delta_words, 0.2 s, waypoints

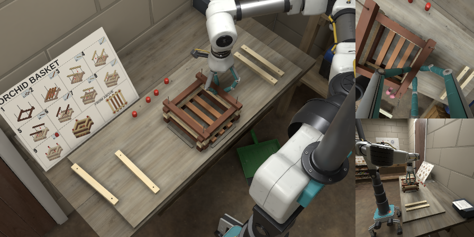R 128 1149 823, 5 100 4, 70 -6 71, 26, tips 0 -17 199, 18 11 199, -18 10 200. Base. Camera 1264, -1 85 52, 100 1 0

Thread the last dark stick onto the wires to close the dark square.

R down 2 tipaway 0 close 15t500516495i493487496m506487496
